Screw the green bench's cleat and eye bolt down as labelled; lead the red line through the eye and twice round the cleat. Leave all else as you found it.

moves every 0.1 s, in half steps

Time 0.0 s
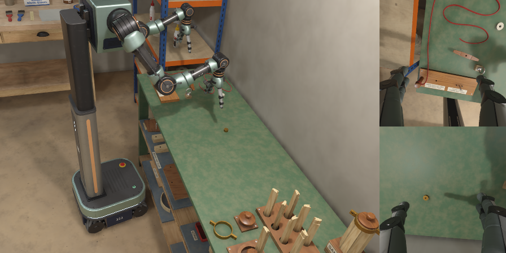C539 R555766645500600500453500588126t500425646i512574647m488574647e485729613 L512749767500600500547500412126t500575645i512426647m488426647e442717737

R497498501 L497498501
B500496495
B500486482
B499472464
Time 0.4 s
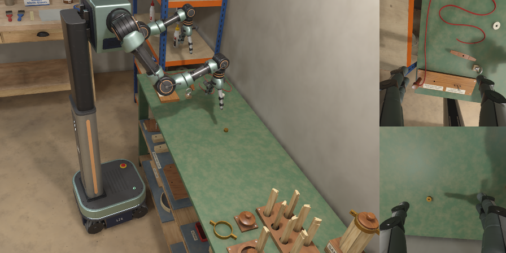C539 R555766639500600499456501590126t500425646i512574647m488574647e485729609 L516750762500600499544499410126t500575645i512426647m488426647e445716735

B499459447
B498450437
B498446432
B497448434
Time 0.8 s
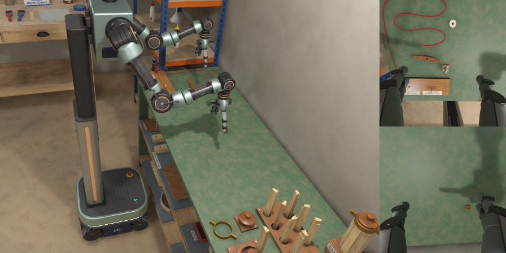C539 R558767588500600500473499596126t500425646i512574647m488574647e482729577 L542750716500600500527500404126t500575645i512426647m488426647e464716707

B497455441
B498465454
B499479472
R495492515
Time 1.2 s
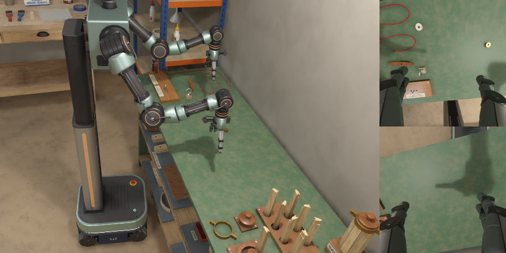C539 R552767558500600501485499599126t500425646i512574647m488574647e476729552 L551749687500600501515501401126t500575645i512426647m488426647e475717684

hold
hold
hold
hold
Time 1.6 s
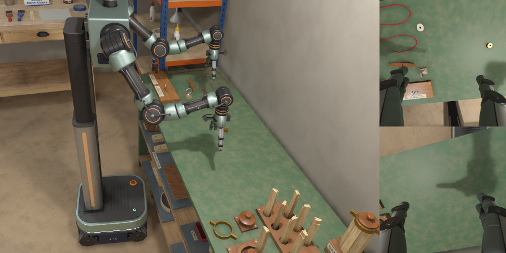C539 R553766561500600500484500599126t500425646i512574647m488574647e476729552 L551750690500600500516500401126t500575645i512426647m488426647e475716684

hold
hold
L496498501
hold
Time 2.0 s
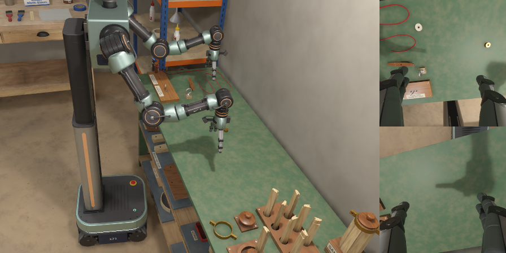C539 R552767559500600500485500599126t500425646i512574647m488574647e475729552 L551749688500600500516500401126t500575645i512426647m488426647e475716683

hold
hold
E512493
R496498497 E538477
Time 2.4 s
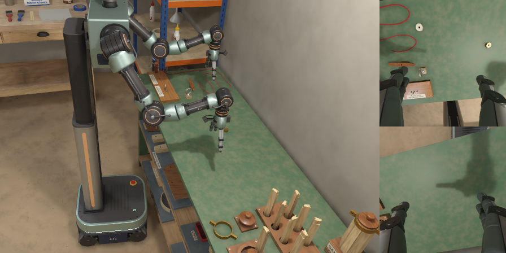C539 R552766560500600500484500599126t500425646i512574647m488574647e476729552 L551749689500600500516500401126t500575645i512426647m488426647e475717683

E570458
E591444
E593444
E570457
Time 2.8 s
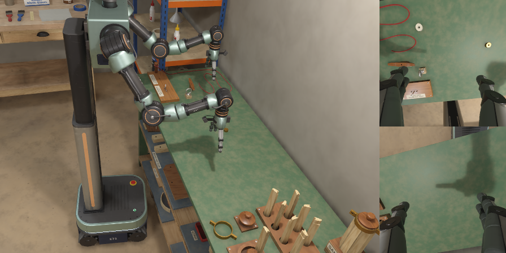C539 R552766559500600500484500599126t500425646i512574647m488574647e475729552 L551749689500600500516500401126t500575645i512426647m488426647e475717683

L497498501
hold
hold
hold
hold
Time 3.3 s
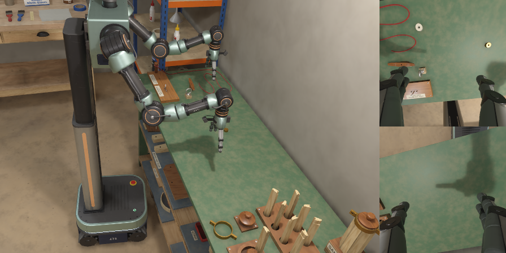C539 R552766559500600500484500599126t500425646i512574647m488574647e475729552 L551749689500600500516500401126t500575645i512426647m488426647e475717683

hold
L495500504500502500500t500499500i500501500m500501500
L492506514500510500500t500491500i500509500m500509500
L486516525500520500500t500488500i500512500m500512500
L480528540500532500500t500489500i500511500m500511500
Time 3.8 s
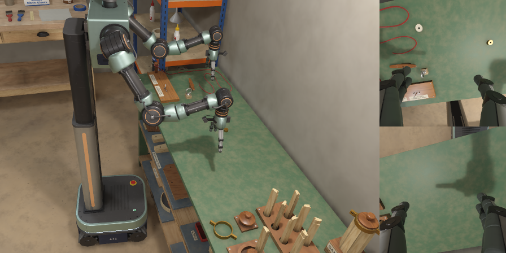C539 R552766559500600500484500599126t500425646i512574647m488574647e475729552 L550751691500600500509500400117t500568646i512434647m488434647e474718685

L475540554500544500500t500491500i500511500m500511500
L469550572498556499500t500493500i500511500m500511500
L463558582498566499500t500494500i500511500m500511500
L461560586500568500500t500494500i500511500m500511500
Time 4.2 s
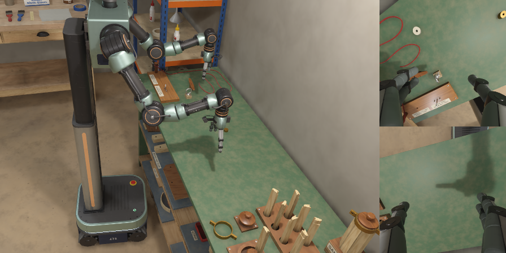C539 R552766559500600500484500599126t500425646i512574647m488574647e475729552 L544762705500600500470500405094t500558646i512447647m488447647e468724694

L463562585500570500500t500494500i500511500m500511500
L464562585500570500500t500493500i500511500m500511500
L461564586500572500500t500492500i500511500m500511500
L461564586500572500500t500491500i500512500m500512500
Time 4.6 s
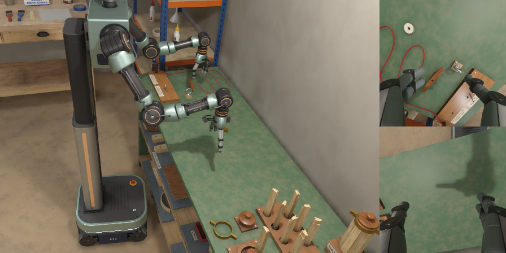C539 R552766559500600500484500599126t500425646i512574647m488574647e475729552 L537775722500600500427500431074t500550646i512459647m488459647e459729707

L463560582501570498500t500491500i500512500m500512500
L466554575501562498500t500491500i500511500m500511500
L472544561498552499500t500491500i500506500m500506500
L478532546500540500500t500489500i500504500m500504500
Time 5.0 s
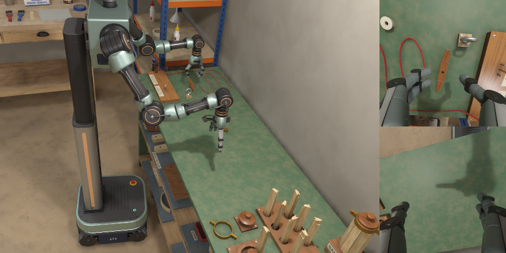C539 R552766560500600500484500599126t500425646i512574647m488574647e475729552 L530787738500600500405500469051t500540646i512471647m488471647e453729717

L483522532500528500500t500488500
L491510516500514500500t500494498i500506498m500506498
L496502505t500497500i500501500m500501500
Lt500498500
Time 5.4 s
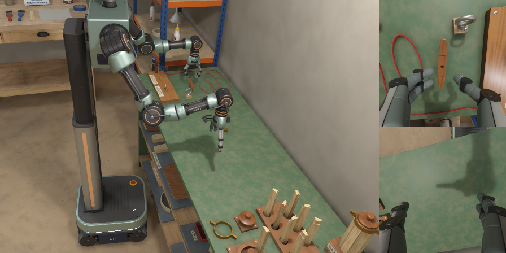C539 R552766560500600500484500599126t500425646i512574647m488574647e476729552 L528790742500600499402500482038t500530645i512475646m488475646e452729719

L498498499501500498500
hold
Li500499500m500499500
hold
hold
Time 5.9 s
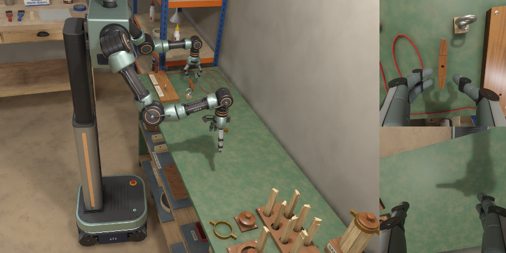C539 R552766560500600500484500599126t500425646i512574647m488574647e476729552 L528790742500600500402500482038t500528646i512473647m488473647e452729719

L497496498
hold
hold
hold
L498506499
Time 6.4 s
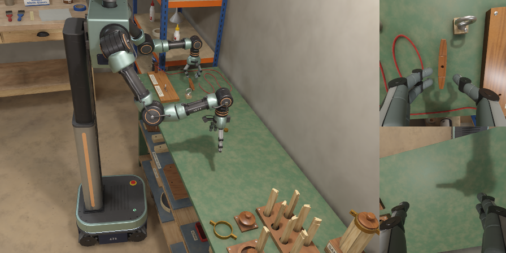C539 R552766560500600500484500599126t500425646i512574647m488574647e476729552 L528790742500600500402500482038t500528646i512473647m488473647e451729719

L498518499
L500530497
L500540497
L500544497
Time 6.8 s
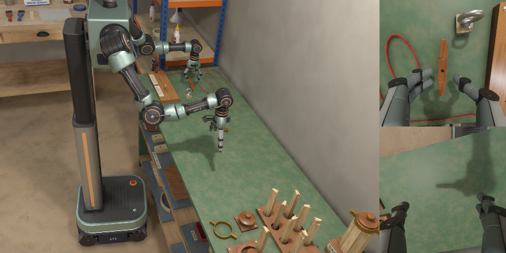C539 R552766560500600500484500599126t500425646i512574647m488574647e476729552 L529797742500600500402500482038t500528646i512473647m488473647e453729718

L498544499
L497532500
L497520500
L498510499500502500500
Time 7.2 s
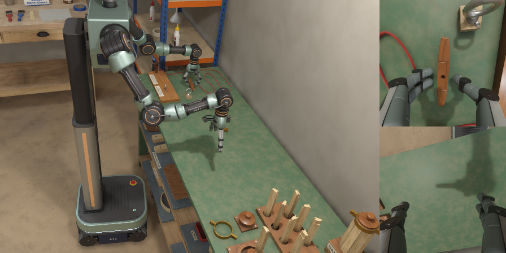C539 R552766560500600500484500599126t500425646i512574647m488574647e476729552 L529804742500600500402500482038t500528646i512473647m488473647e454729717

L498506499
L500502500500500500500
hold
hold
hold
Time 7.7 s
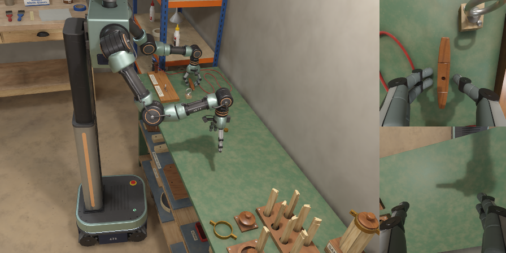C539 R552766560500600500484500599126t500425646i512574647m488574647e475729552 L529805742500600500402500482038t500528646i512473647m488473647e455728717

Lt500494500i500506500m500506500
hold
Lt500494500
Lt500494500i500506500m500506500
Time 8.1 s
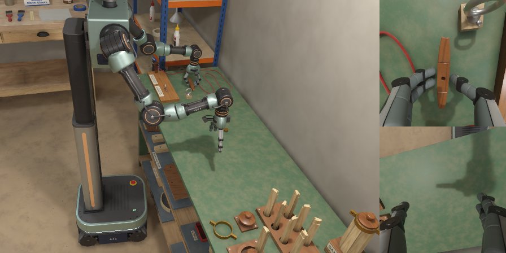C539 R552766560500600500484500599126t500425646i512574647m488574647e475729552 L529805742500600500402500482027t500522646i512478647m488478647e455728717

Lt500494500i500506500m500506500
Lt500494500i500506500m500506500
Lt500494500i500506500m500506500
Lt500495498i500504498m500504498
Lt500487494i500510496m500509496
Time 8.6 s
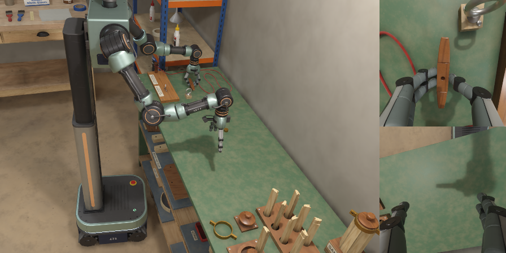C539 R552766559500600500484500599126t500425646i512574647m488574647e476729552 L529805742500600500402500482019t500518647i512483648m488483648e455728717

Lt500480490i500515493m500515493
L497492500t500478489i500517493m500517493
L497484498t500479490
L492468497
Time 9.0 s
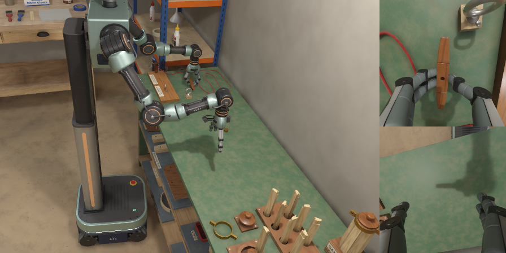C539 R552766560500600500484500599126t500425646i512574647m488574647e476729552 L529804742500600500402500482016t500516645i512483647m488483646e455728717

L484450495500496500500
L470436493500494500500
L451426488500492500500
L433436482500492500500
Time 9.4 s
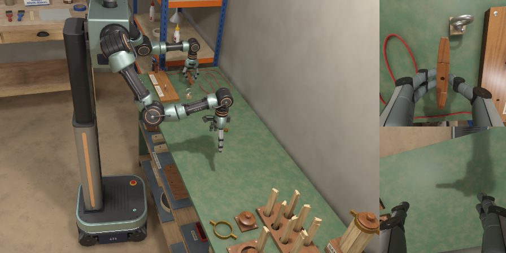C539 R552766560500600500484500599126t500425646i512574647m488574647e475729552 L524792740500600500402500478016t500516645i512483647m488483646e446732719

L415454476500492500500
L403476472499490502500
L402490471499490502500
L409496474499492502500
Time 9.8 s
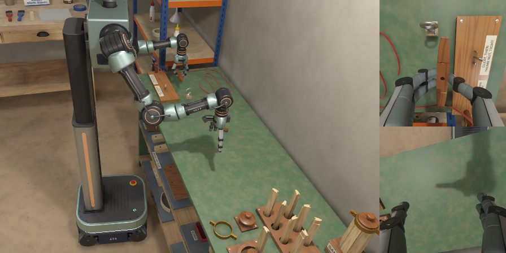C539 R552766559500600500484500599126t500425646i512574647m488574647e476729552 L505785735500600500404500472016t500516645i512483647m488483646e426736722

L422498477499494502500
L439500482500496500500
L454500488500496500500
L470500493
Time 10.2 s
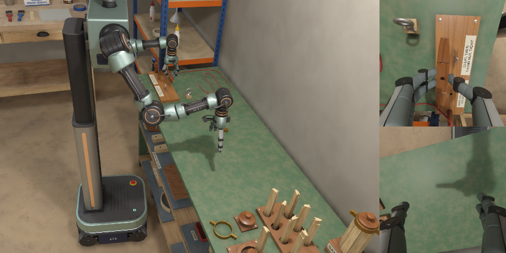C539 R552766560500600500484500599126t500425646i512574647m488574647e476729552 L492785731500600500405500469016t500516645i512483647m488483646e412736725

L488498496
L496498499
hold
hold
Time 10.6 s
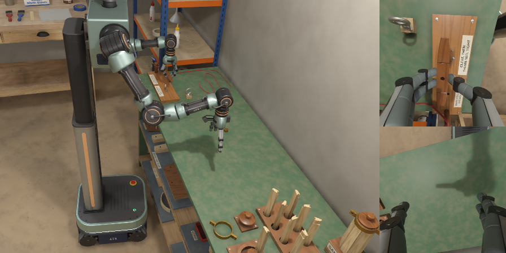C539 R552766560500600500484500599126t500425646i512574647m488574647e476729552 L490785730500600500405500468016t500516645i512483647m488483646e411736726

hold
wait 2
L495500494
L492500487
L488500479498500499500
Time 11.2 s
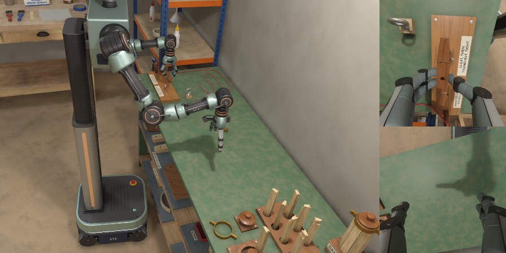C539 R552766560500600500484500599126t500425646i512574647m488574647e476729552 L490786729500600500405500468016t500516645i512483647m488483646e410736725

L485502474500500497500
L482504467498498496500
L482506464
L488510476500500497500
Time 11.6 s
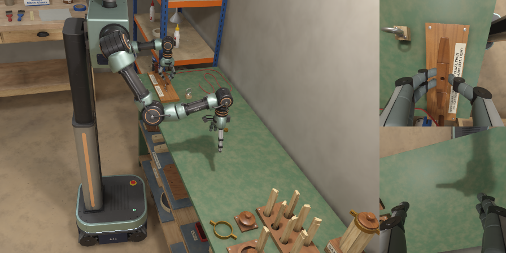C539 R552766560500600500484500599126t500425646i512574647m488574647e476729552 L487787723502600499405501467016t500516645i512483647m488483646e406738720

L493516490
L497520498
L497524500
L498530499
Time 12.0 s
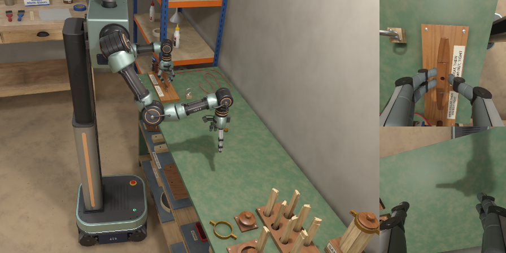C539 R552766560500600500484500599126t500425646i512574647m488574647e476729552 L486791722502600499405502468016t500516645i512483647m488483646e405739717

L498532499
L498530499
L497526500
L498520499
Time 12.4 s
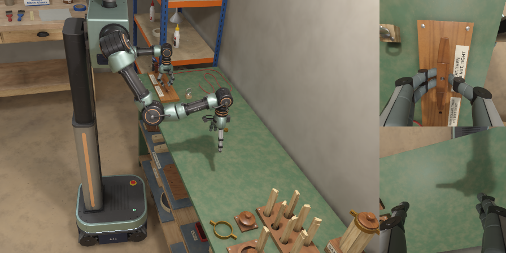C539 R552766560500600500484500599126t500425646i512574647m488574647e476729552 L486797722502600499405502468016t500516645i512483647m488483646e405740715

L498516499
L498510499
L498506499
hold
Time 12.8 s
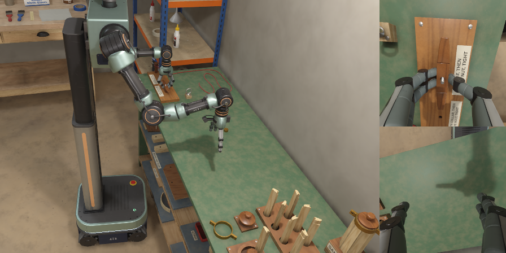C539 R552766560500600500484500599126t500425646i512574647m488574647e476729552 L486800722502600499405502468016t500516645i512483646m488483646e405740714

hold
Lt500490496i500509497m500509497
Lt500501500i500501500m500501500
Lt500501500i500499500m500499500
Lt500502500i500497500m500497500
Lt500503500i500496500m500496500
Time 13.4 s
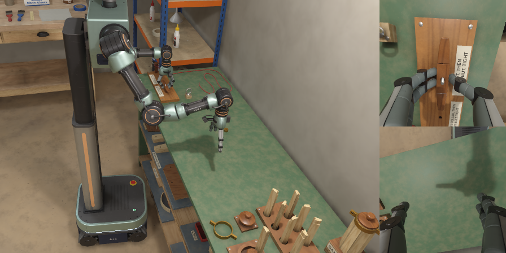C539 R552766560500600500484500599126t500425646i512574647m488574647e476729552 L486800721502600499405502468021t500519645i512481647m488481647e405740714

L497498500t500508500i500492500m500492500
hold
Li500495500m500495500
hold
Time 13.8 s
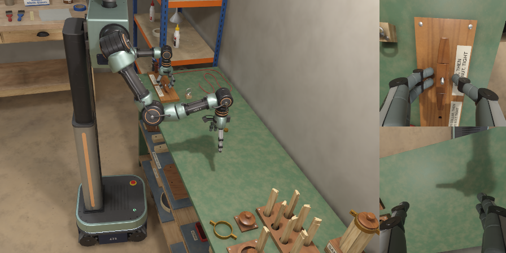C539 R552766560500600500484500599126t500425646i512574647m488574647e476729552 L486800722502600499405502468036t500527645i512474647m488474647e405740714

hold
L497492500
L497484500
L498476499500494500500
L498470499500482500500
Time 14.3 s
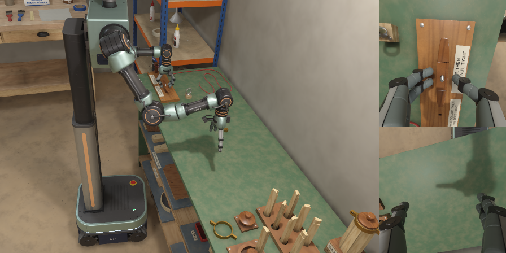C539 R552766560500600500484500599126t500425646i512574647m488574647e476729552 L486798721502600499406502466036t500527645i512474647m488474647e405740715

L499470502500458500500
L499476502499428502500
L498482499499410502500
L498484499500404503500
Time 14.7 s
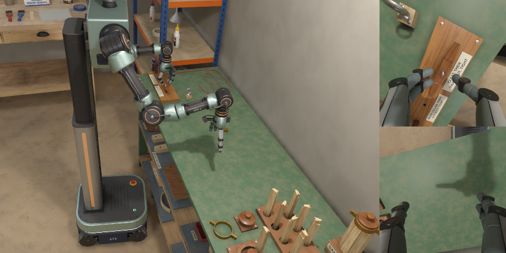C539 R552766560500600500484500599126t500425646i512574647m488574647e476729552 L486793722502600500430501429036t500527645i512474647m488474647e406739716

L498486499500408503500
L500486500499420502500
L497490500499438502500
L497492500499452502500
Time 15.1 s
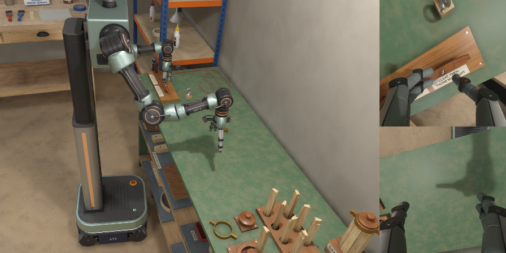C539 R552766559500600500484500599126t500425646i512574647m488574647e476729552 L486790722500600500479500402036t500527645i512474647m488474647e407739716

L497494500500470500500
L497496500500486500500
hold
hold
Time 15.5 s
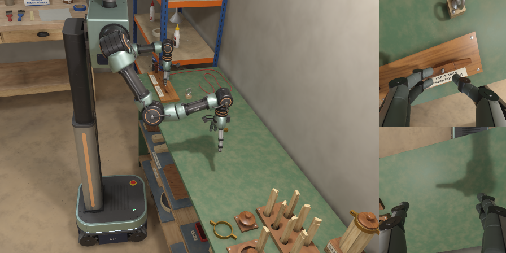C539 R552766560500600500484500599126t500425646i512574647m488574647e476729552 L486790722500600500494500400036t500527645i512474647m488474647e407739717

L500498500
B500498496
B499493483
B497486466
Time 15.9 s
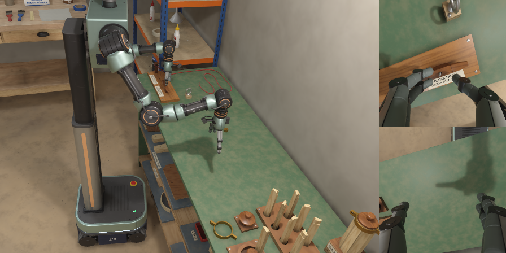C539 R550766555500600500487500599126t500425646i512574647m488574647e474729550 L489790718500600499490499400036t500527645i512474647m488474647e409739716

B496480449
B495475438
B495472431
B494472431
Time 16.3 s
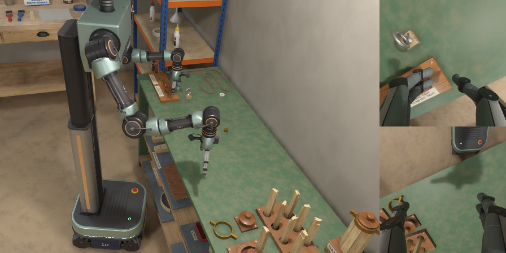C539 R534767518500600500505500600126t500425646i512574647m488574647e459729529 L503790690500600500473500404036t500527645i512474647m488474647e422739704

B495476439
B496480448
B498487464
B499494483
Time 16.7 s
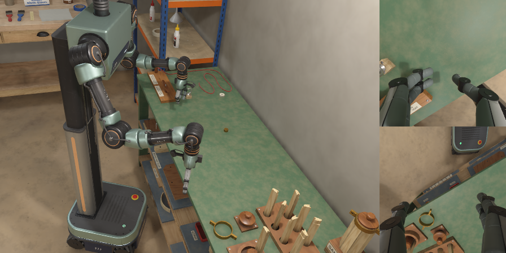C539 R517767494500600501519499598126t500425646i512574647m488574647e443729514 L509789669500600500460500408036t500527645i512474647m488474647e433739692

B501497488
B504494479
B507489462
B510484447
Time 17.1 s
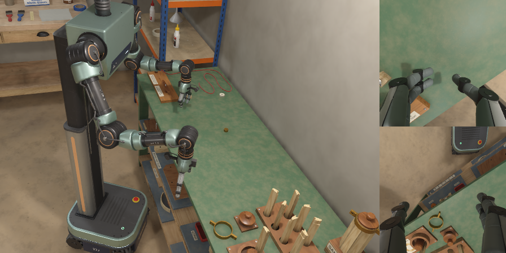C539 R510766485500600500526500596126t500425646i512574647m488574647e438729509 L516790660500600499453499412036t500527645i512474647m488474647e439739688

B512480436
B513478432
B512479432
B511482439
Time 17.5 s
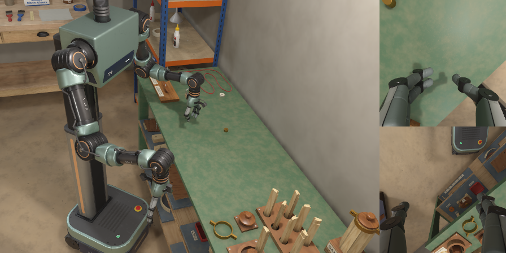C539 R486767455500600501544499590126t500425646i512574647m488574647e422729495 L526790625500600500437500422036t500527645i512474647m488474647e457739670

B509485449
B506490466
B502496484
hold
